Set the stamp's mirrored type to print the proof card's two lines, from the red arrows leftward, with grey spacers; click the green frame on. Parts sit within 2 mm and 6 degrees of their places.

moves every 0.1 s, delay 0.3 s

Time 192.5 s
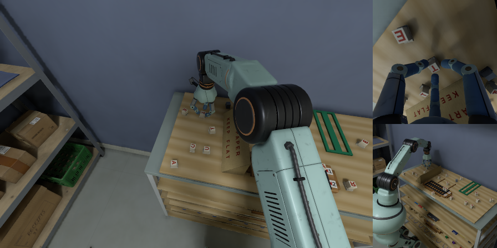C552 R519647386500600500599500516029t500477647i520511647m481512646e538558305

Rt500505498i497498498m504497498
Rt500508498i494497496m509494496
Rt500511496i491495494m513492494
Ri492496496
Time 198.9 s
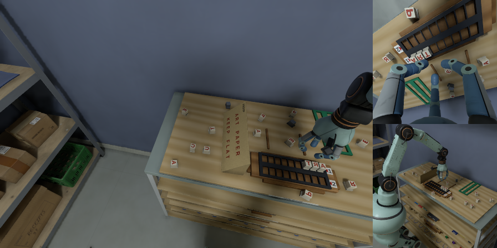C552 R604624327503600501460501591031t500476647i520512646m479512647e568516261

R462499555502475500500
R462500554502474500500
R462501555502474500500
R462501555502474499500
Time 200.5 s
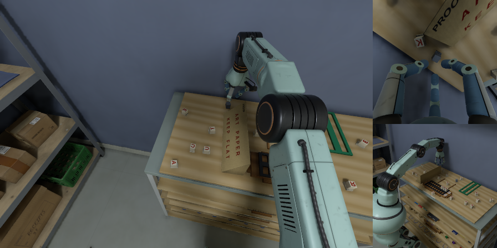C552 R552636401500600507400500499031t500476647i520512646m479512647e553568310

hold
hold
R499515502
R499529503500501500500
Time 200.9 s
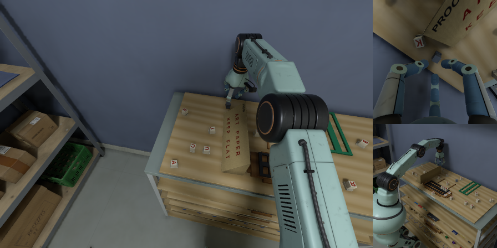C552 R552636401500600508400500499031t500476647i520512646m479512647e553567309

R499531503
R500523502t500505500i496498500m505497500
R500513500
Rt500505500i496498500
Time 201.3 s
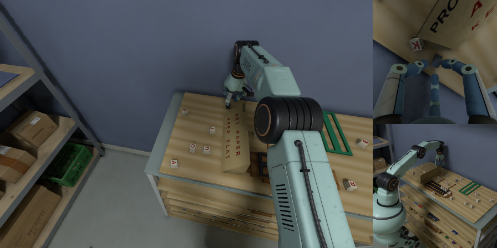C552 R552644402500600507400500500031t500476647i520512646m479512647e553570310

R500500500t500505500i501500500m501500500
Rt500501500i499499500m503499499
Rt500503498i494496497m508496496
Rt500505497i489494496m512494495
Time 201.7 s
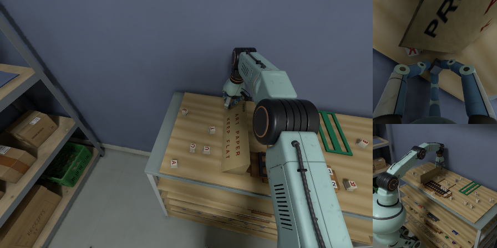C552 R552649402500600508400500500024t500482647i518510647m482510647e553573311

Rt500506496i488494494m512494494
Rt500505498
Ri489496495
hold
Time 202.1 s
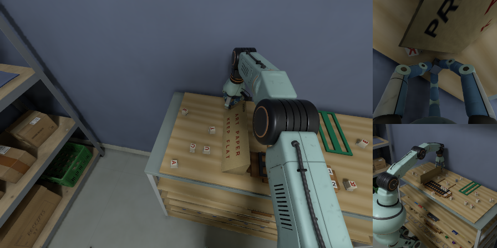C552 R552649402500600508400500500019t500485645i517508646m484507646e553573311

hold
R500484500500501500500
R501467499500504500500
R504452494500514500500
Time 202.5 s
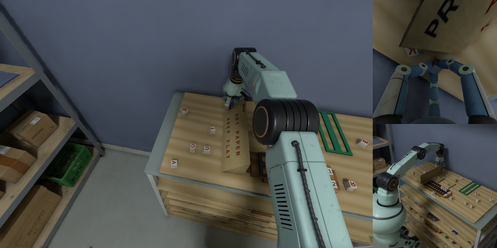C552 R552649402500600508400500500018t500485645i517508646m484507646e553573311

R508445487500526500500
R515453476500538501500
R521469466500546501500
R525485460499550500500
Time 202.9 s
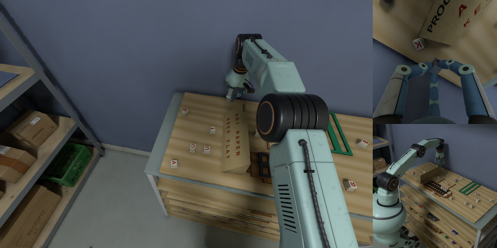C552 R553633401501600508401500515018t500485645i517508646m484507646e553567309

R527495457499551500500
R528500456499551501500
R527500456500550501500m512497495
R527500456500550500500
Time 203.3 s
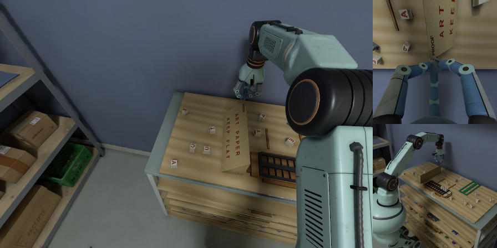C552 R563622386506600506434500575018t500485645i517508646m484507646e556545298

R527500457499551500500
R527501457499551501500
R528501456500551501500
R528500456500550500500
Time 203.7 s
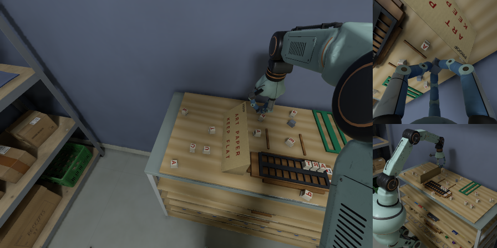C552 R575622366508600501503499600018t500485645i517508646m484507646e560531285

R528499456499550500500
R528500457499550501500
R528501457500550500500
R528509456500547500500
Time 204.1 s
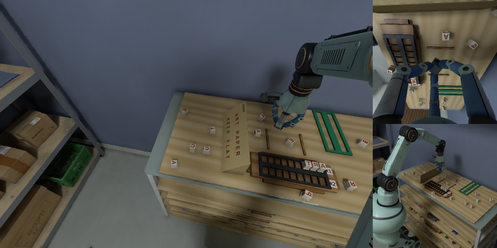C552 R587622347506600496571499570018t500485645i517508646m484507646e564523274

R527519457499542500500i488497495
R519531470499529500500
R510537486500516500500
R504534495500507499500
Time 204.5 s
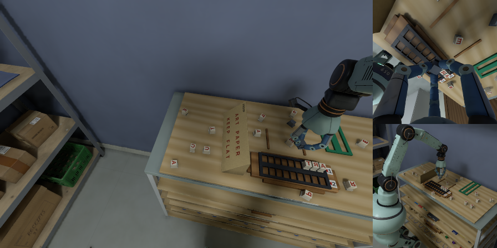C552 R599625328501600494600500504018t500485645i517508646m484507646e567517265

R501525499
R499513500
hold
R500500500m512497495
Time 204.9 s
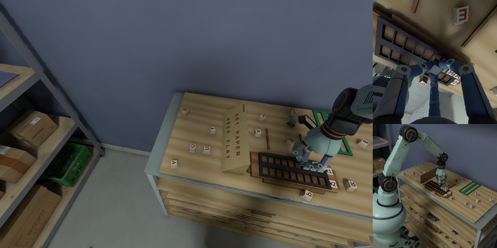C552 R603639321499600493598499482018t500485645i517508646m484507646e571519267

hold
Ri488497495
R500501500
R501502500
R501504500
R500505500
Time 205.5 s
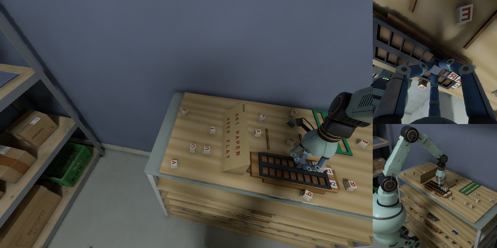C552 R603641322500600493598499482018t500485645i517508646m484507646e572521268

R500506500
R500506500
R500504500
hold
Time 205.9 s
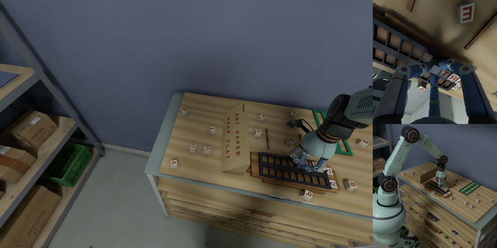C552 R603643322500600493598499483018t500486645i517508646m484507646e572521269

hold
Rt500502499i493498497m508498497
Rt500501500i499500500m501500500
Rt500498500i501501500m499501500
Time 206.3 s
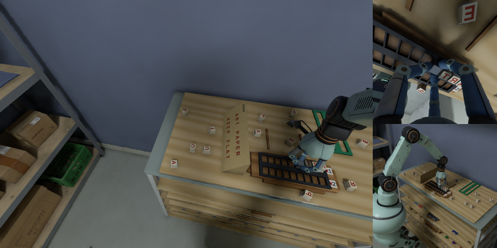C552 R603644322500600493598499483018t500485645i517508646m484507646e573522270

Rt500496500i503502500m497502500
Rt500496500m497502500
hold
Rt500497500i500501500
Rt500497501i500501500m499501500
R500495500t500497501m500502500
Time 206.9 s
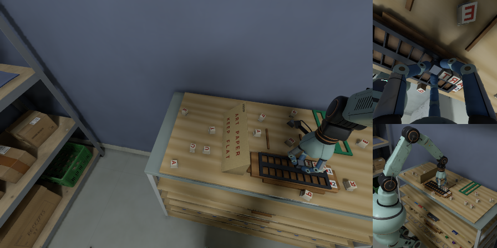C552 R603644322500600493598499483026t500481645i520510646m481509646e573522270

R500483500t500497501m500502500
R497476508500501500500i500501500
R492478526500504500500
R488485544501509500500
R485492554502513500500
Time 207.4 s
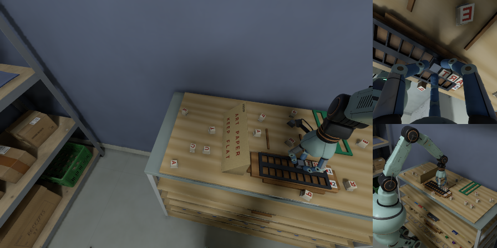C552 R603641322500600493598499483029t500478646i520511646m480511647e572521268

R484497557502516500500
R483499558502518500500
R483500557503518500500
R484501557503518500500
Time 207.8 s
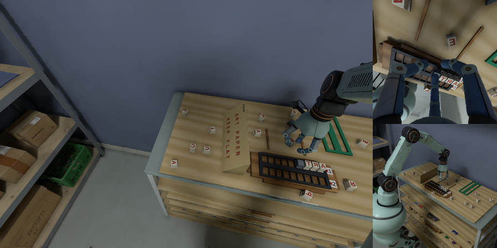C552 R599634338500600494596499471030t500477646i520512646m480512647e570524274

R485502553503516499500
R487503546503512499500
R490503536502508500500
R493504526501504500500
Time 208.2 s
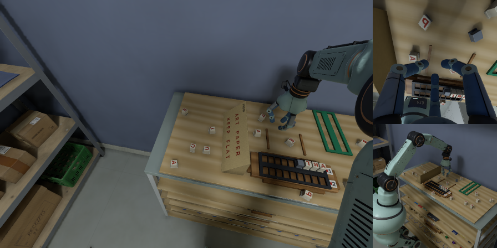C552 R591634363499600497584499446030t500477646i520512646m480512647e570536288

R495504518
hold
R500501502
hold
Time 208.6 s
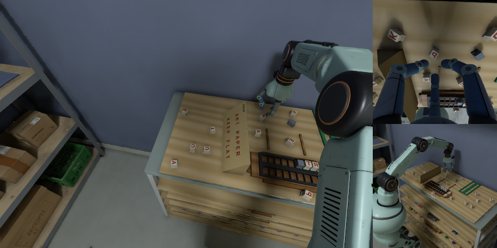C552 R587635379500600499576500435030t500477646i520512646m480512647e569548298

hold
R501514500501502500500
R501528499501504500500
R500530499500503500500
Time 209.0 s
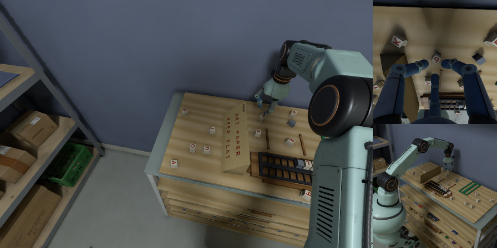C552 R586636382500600499576500436030t500477646i520512646m480512647e569550300

R500524500t500504500i496498500m504497500
R500513500
Rt500504500m504497500
Rt500504500i501500500m501500500
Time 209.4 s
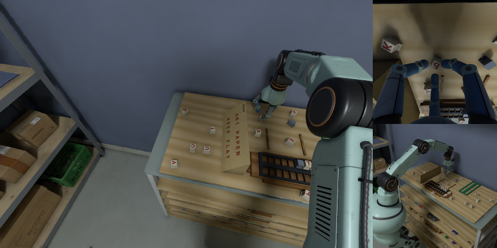C552 R586644381500600500574500433030t500477646i520512646m480512647e569553301

R500500500t500504500
Rt500502500i499500500m502500499
Rt500501499i494497498m506497497
Rt500504498i490495496m510494496
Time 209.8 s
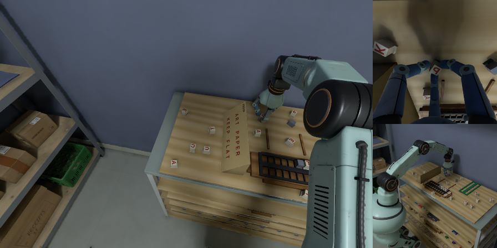C552 R586648381500600500574500433024t500481646i518510647m482509647e569554302

Rt500506496i488493494m512493494
Rt500506497m512495495
Ri489495495
Rt500505498i489496495
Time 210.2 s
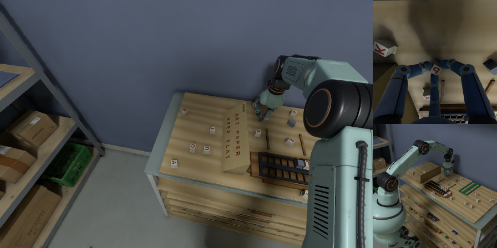C552 R586648381500600500574500433020t500484646i518509646m484508646e569554302

hold
hold
R500486498
R501471493500499500500
R504465478500494500500
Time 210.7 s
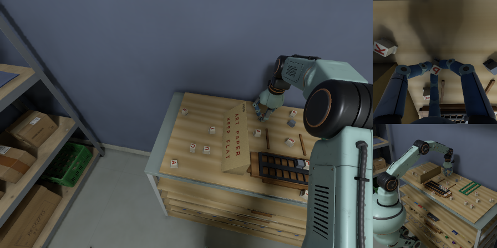C552 R586648381500600500574500433019t500485645i517508646m484507646e569554302

R507467461500488500500
R510476448500484500500
R511487440499482500500
R511495437499482500500
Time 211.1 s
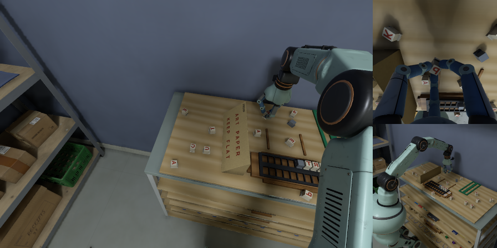C552 R588637375500600500578500437019t500485645i517508646m484507646e569546296

R511499438499482500500
R511502438499482500500
R511504442499483500500
R509509450499488500500
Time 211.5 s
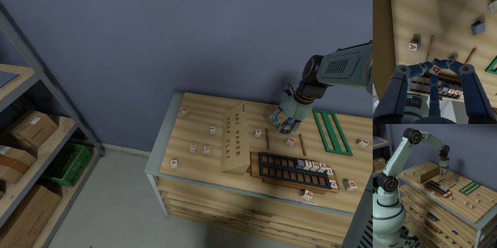C552 R592631349500600501592501460019t500485645i517508646m484507646e568527279

R507515462499493500500
R504519479
R502518494i488497495
R500512500
